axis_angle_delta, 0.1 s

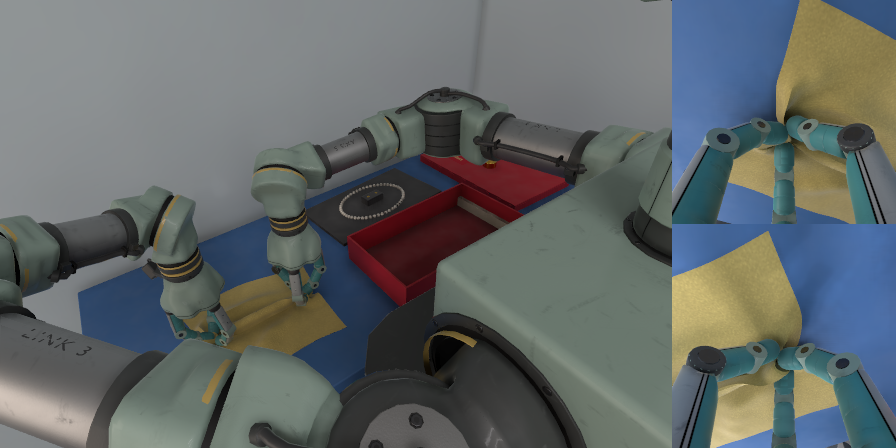R 461 101 17, 0 0 -100, -88 -48 0, 5, tips 0 -13 144, 1 2 141, -14 8 143. L 467 273 16, 0 0 -100, 85 -52 0, 6, tips 0 11 145, 3 -3 142, -16 -9 143. Base. Camera -33 278 539, 71 -38 -59, -52 -85 -9

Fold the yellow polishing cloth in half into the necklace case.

right position: 0.0 0.1 2.0; gripper: 0.0; thumb: 0.0 1.3 -0.6; index: -1.2 -0.8 -0.8; middle: 1.2 -0.7 -0.7
left position: -0.1 0.0 1.8; gripper: 0.0; thumb: 0.0 -1.4 -0.8; index: -1.4 0.9 -0.9; middle: 1.2 0.6 -0.6
base: 0.0 0.0 0.0
